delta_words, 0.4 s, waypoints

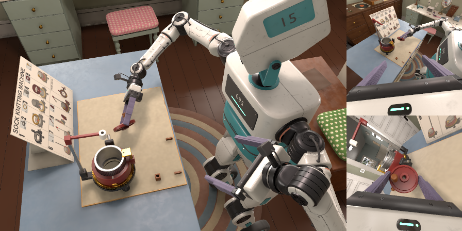R -227 1060 765, -21 32 -93, -34 86 37, 98. L 128 730 410, -48 64 60, 63 -22 75, 128. Base. Camera 1161, -1 79 61, 100 2 0

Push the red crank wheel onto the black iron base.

R left 60 down 6 away 12 tipnear 14 cw 13 tipright 16 close 10 L right 0 B500500500
